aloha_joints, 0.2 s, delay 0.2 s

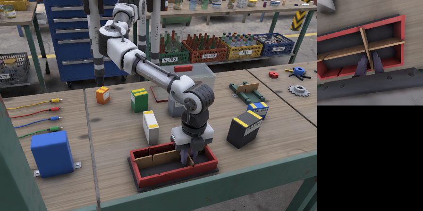R joints 28 88 -95 60 91 -84 -149, 898 23 840, 0 0 -100, -2 100 0, 18. Torso joints 637. Base. Camera 1349 -242 1413, -76 27 -59, 30 95 4
[0.487, 1.529, -1.663, 1.043, 1.582, -1.463, -2.604, 0.16, 0.637, 0.000, 0.000, 0.000]

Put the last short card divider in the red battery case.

[0.506, 1.600, -1.596, 1.186, 1.606, -1.551, -2.364, 0.24, 0.637, 0.000, 0.000, 0.000]
